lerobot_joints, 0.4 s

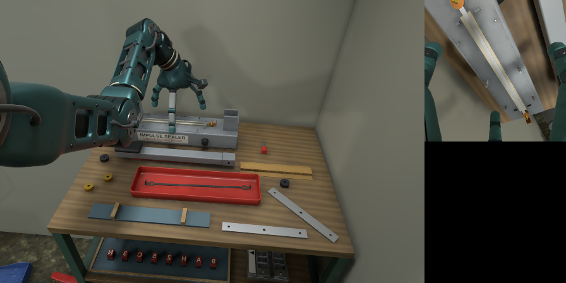R joints 6 47 65 -33 -87 -129, 639 -120 93, 0 -1 -100, -45 89 -1, 148, tips 0 -84 153, 73 42 152, -73 42 152. Torso joints 652. Base. Camera -88 -205 574, 78 -3 -63, 0 -100 4
{"j1.pos": 6.1, "j2.pos": 46.7, "j3.pos": 65.1, "j4.pos": -32.9, "j5.pos": -87.4, "j6.pos": -128.7, "grip.pos": 100, "thumb_x.pos": 0.0, "thumb_y.pos": -84.4, "thumb_z.pos": 152.5, "index_x.pos": 72.5, "index_y.pos": 41.9, "index_z.pos": 152.5, "middle_x.pos": -72.9, "middle_y.pos": 42.1, "middle_z.pos": 152.2, "t1.pos": 652.3, "forward.pos": 0.0, "left.pos": 0.0, "turn_left.pos": 0.0}

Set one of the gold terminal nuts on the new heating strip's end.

{"j1.pos": 5.0, "j2.pos": 44.3, "j3.pos": 71.6, "j4.pos": -32.3, "j5.pos": -90.1, "j6.pos": -132.0, "grip.pos": 85, "thumb_x.pos": 0.0, "thumb_y.pos": -70.1, "thumb_z.pos": 152.7, "index_x.pos": 60.9, "index_y.pos": 34.9, "index_z.pos": 152.6, "middle_x.pos": -60.1, "middle_y.pos": 34.8, "middle_z.pos": 152.5, "t1.pos": 652.3, "forward.pos": -0.1, "left.pos": 0.0, "turn_left.pos": 0.0}
